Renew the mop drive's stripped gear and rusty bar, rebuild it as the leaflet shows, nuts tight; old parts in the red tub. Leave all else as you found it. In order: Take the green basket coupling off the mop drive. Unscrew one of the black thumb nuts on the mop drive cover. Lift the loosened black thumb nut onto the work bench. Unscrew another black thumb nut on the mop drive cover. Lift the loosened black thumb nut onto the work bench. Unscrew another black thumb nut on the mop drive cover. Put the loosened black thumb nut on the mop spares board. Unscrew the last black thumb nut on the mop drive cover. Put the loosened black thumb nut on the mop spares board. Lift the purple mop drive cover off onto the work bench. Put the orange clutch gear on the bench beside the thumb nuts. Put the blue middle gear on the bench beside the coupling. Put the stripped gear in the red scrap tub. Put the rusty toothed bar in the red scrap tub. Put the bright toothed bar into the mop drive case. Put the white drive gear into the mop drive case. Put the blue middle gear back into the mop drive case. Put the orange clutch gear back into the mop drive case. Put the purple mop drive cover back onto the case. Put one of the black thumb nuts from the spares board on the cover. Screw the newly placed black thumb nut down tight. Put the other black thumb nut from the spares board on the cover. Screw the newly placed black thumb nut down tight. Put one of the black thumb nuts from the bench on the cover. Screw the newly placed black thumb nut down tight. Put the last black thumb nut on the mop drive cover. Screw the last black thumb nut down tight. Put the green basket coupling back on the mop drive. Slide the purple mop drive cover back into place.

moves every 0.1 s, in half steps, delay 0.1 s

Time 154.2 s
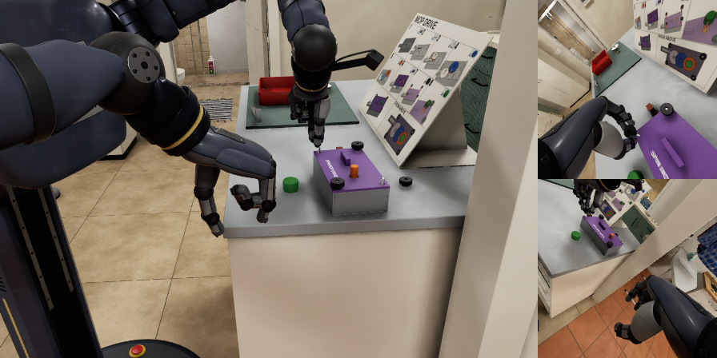C526 R486568358500600500590500543027t515517624i515575625m506543574r490541566l479539559e412517286 L518578450500600500499500400015t515469624i524438626m506439625r490458556l478458551e499495492

hold
hold
L508490497500504500500
L519482492500510500500
L544480478500524500500
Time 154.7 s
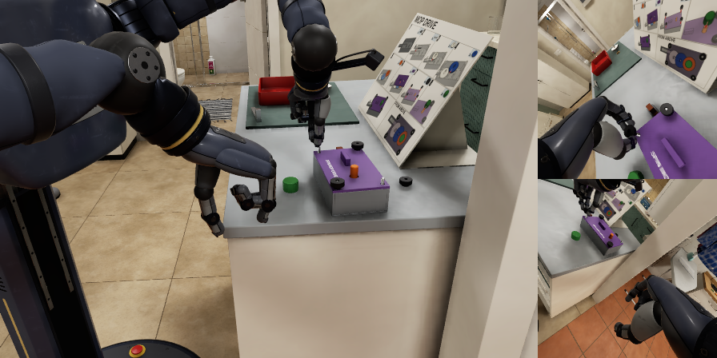C526 R486568358500600500590500543027t515517624i515575625m506543574r490541566l479539559e412517286 L520577449500600500497500400015t515469624i524438626m506439625r490458556l478458551e499494491

L571484466500538500500
L591492458500556500500e507498469
L602498453500570500500e508504475
L604500451500578500500e511526493
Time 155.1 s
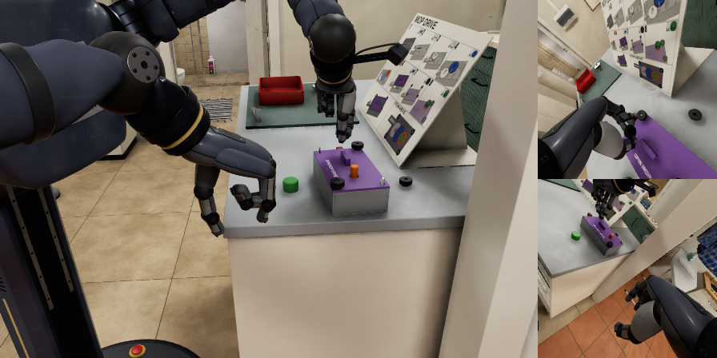C526 R486568358500600500590500543027t515517624i515575625m506543574r490541566l479539559e412517286 L533574443500600500470500405015t515469624i524438626m506439625r490458556l478458551e500494487

L602500453500582498500e513540509
L603500455498584498500e511540513
L603502455498584498500e509532509
L602510453498582496500e510530497
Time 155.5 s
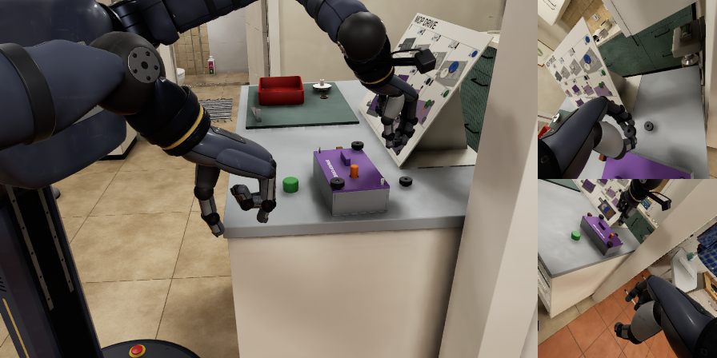C526 R486568358500600500590500543027t515517624i515575625m506543574r490541566l479539559e412517286 L559574431498600500416499445015t515469624i524438626m506439625r490458556l478458551e503503486

L600524453498578496500e513536487
L581552461500568498500
L558578475498554498500
L529578488498530496500
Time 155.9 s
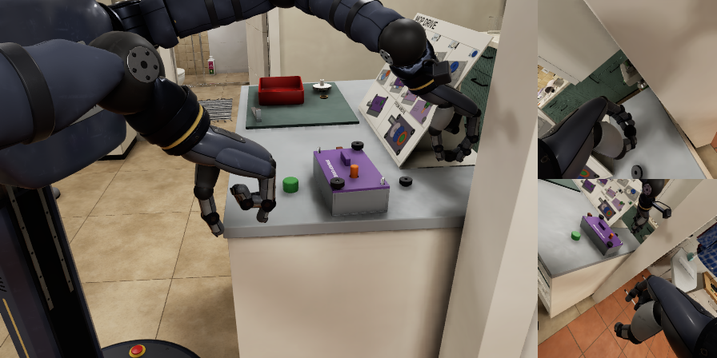C526 R486568358500600500590500543027t515517624i515575625m506543574r490541566l479539559e412517286 L578582422499600501400499497015t515469624i524438626m506439625r490458556l478458551e507513482

L508560497498512496500
L498538498
L498522500
L500512500
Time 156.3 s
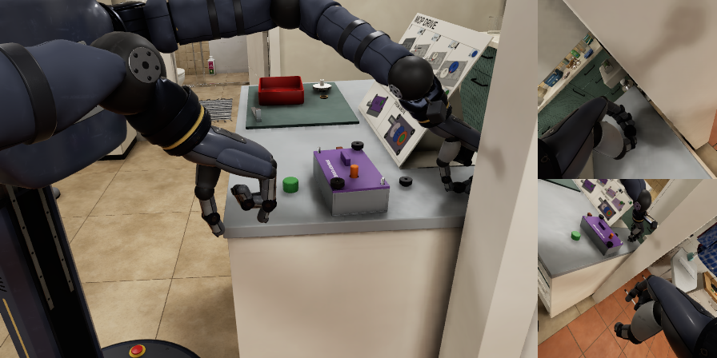C526 R486568358500600500590500543027t515517624i515575625m506543574r490541566l479539559e412517286 L581594421500600500400500506015t515469624i524438626m506439625r490458556l478458551e507518482

L500508500
L500504500
hold
hold
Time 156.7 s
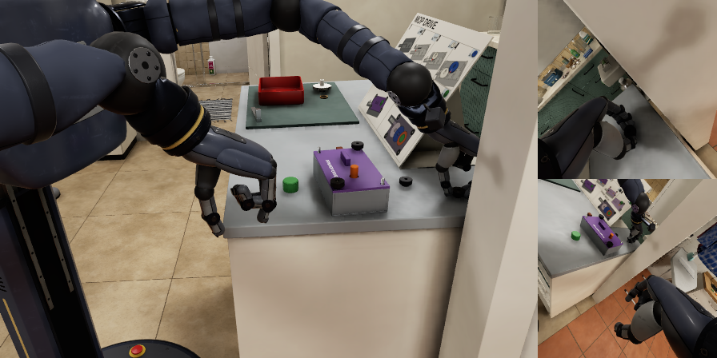C526 R486568358500600500590500543027t515517624i515575625m506543574r490541566l479539559e412517286 L581595421500600500400500506015t515469624i524438626m506439625r490458556l478458551e508519482

Lt502487496i498510497m500505498r500499500
Lt501495499i499503499m500502499
Lt500501500i500499500m500499500r500501500
Lt500502500i500498500m500498500r500501500
Lt500503500i500497500m500497500
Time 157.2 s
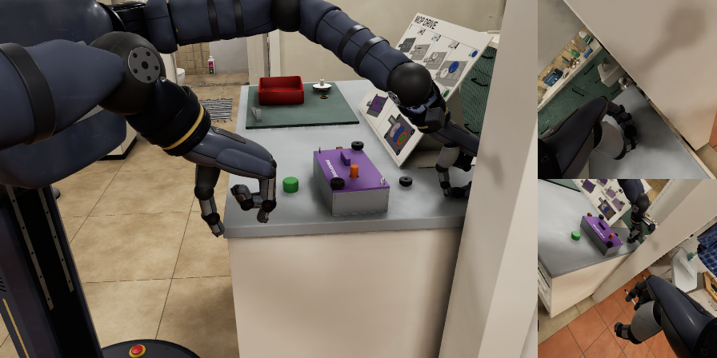C526 R486568358500600500590500543027t515517624i515575625m506543574r490541566l479539559e412517286 L581595421500600500400500506018t515470624i524437626m506437625r490458556l478458551e508519482

Lt500504500i500496500m500496500
Lt500510500i500489499m500490500r500500503l501502502
Lt500508500r500501503l501502505
Li500494499r500501507
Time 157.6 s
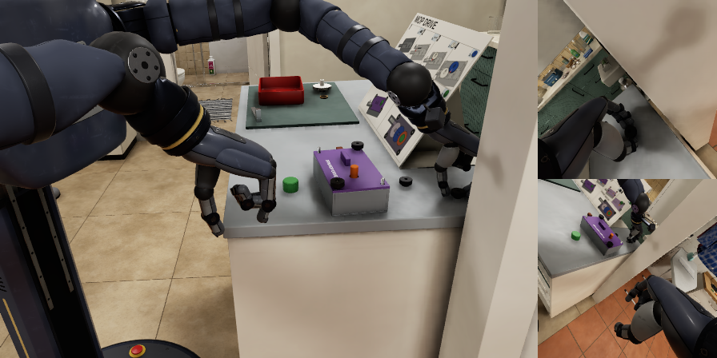C526 R486568358500600500590500543027t515517624i515575625m506543574r490541566l479539559e412517286 L581595421500600500400500506033t515477624i524429625m506430625r490459558l479459552e508519482

Li500498500l500501503
Ll500501504
Lr500500502l500500504
Lm500499500r500500502
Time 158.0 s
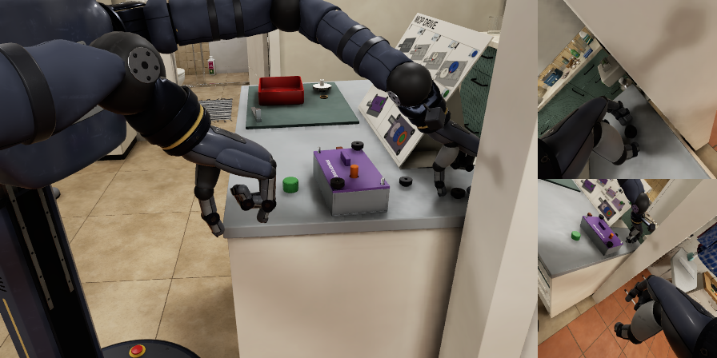C526 R486568358500600500590500543027t515517624i515575625m506543574r490541566l479539559e412517286 L581595421500600500400500506040t515480624i524425625m506426625r490460564l479461557e508519482

Lr500500502
L500498500l500500501
L500494500
L500488500
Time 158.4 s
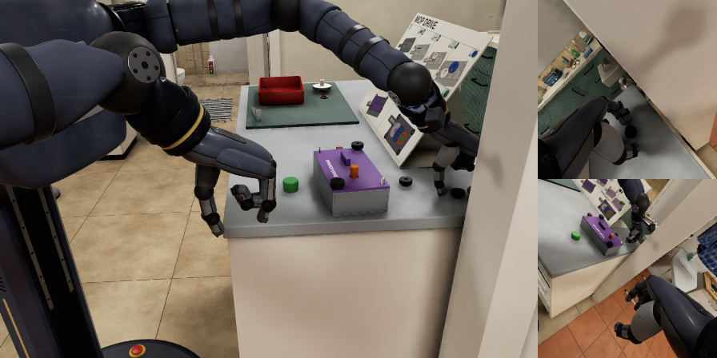C526 R486568358500600500590500543027t515517624i515575625m506543574r490541566l479539559e412517286 L581595421500600500400500506040t515481624i524425625m506425625r490460566l479461560e507519482

L498476500e498484502
L496458500500508500500e497472508
L488430497500532500500
L474412496500556502500
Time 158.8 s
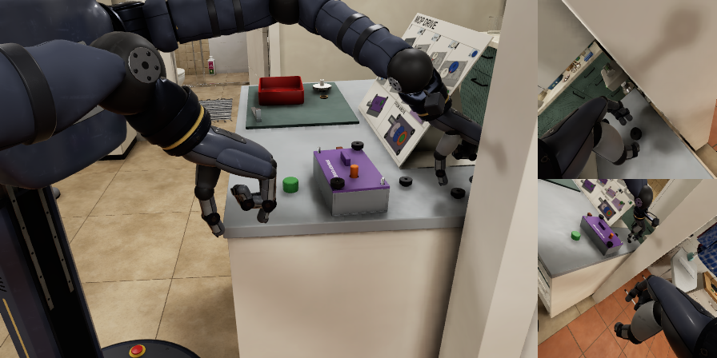C526 R486568358500600500590500543027t515517624i515575625m506543574r490541566l479539559e412517286 L580585421500600500401500517040t515481624i524425625m506425625r490460566l478461560e506514485

L449420492500574502500
L429442488500584500500
L418468485500588500500e481508558
L414488483500588502500e486520543
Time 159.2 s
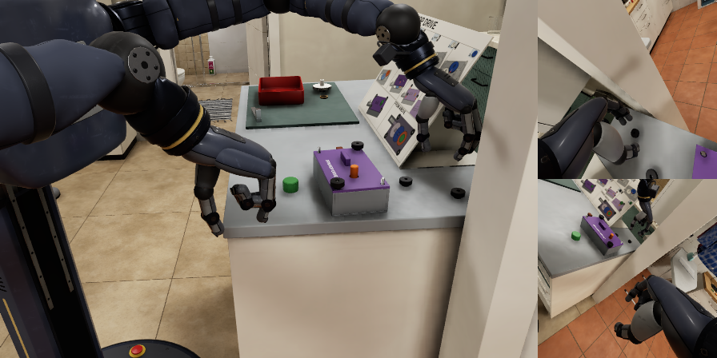C526 R486568358500600500590500543027t515517624i515575625m506543574r490541566l479539559e412517286 L565572418500600501429500570040t515481624i524425625m506425625r490460566l478461560e502512499

L414498483498588502500e492528529
L416502483498588502500
L414502483500588502500
L408502484500588502500
